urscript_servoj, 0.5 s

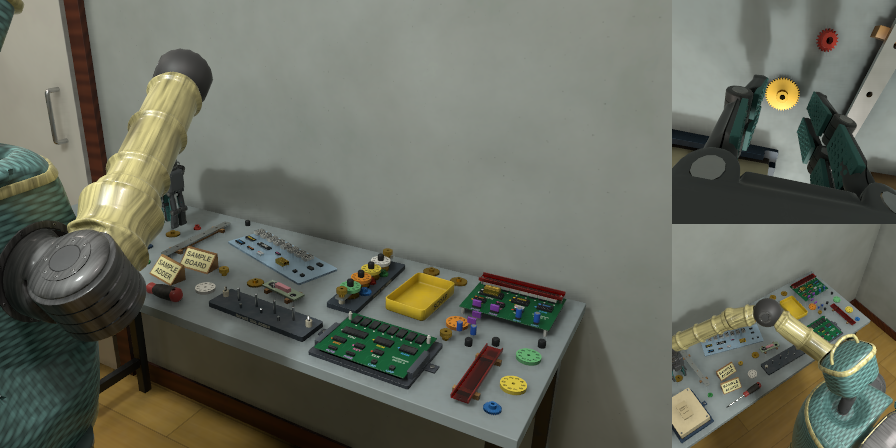R joints 119 -17 40 68 -32 -58 60, 786 277 52, 0 0 -100, -12 -99 0, 44. Torso joints 546. Base. Camera -483 -908 715, 82 43 -38, 46 -89 0
servoj([2.0821, -0.2916, 0.6955, 1.1823, -0.5610, -1.0119, 1.0404])
rq_move(155)
set_torso([0.546])
set_base([0.000, 0.000, 0.0000])

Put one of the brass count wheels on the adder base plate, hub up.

servoj([2.0711, -0.2982, 0.6874, 1.1788, -0.5622, -0.9987, 1.0412])
rq_move(198)
set_base([0.000, 0.000, 0.0001])
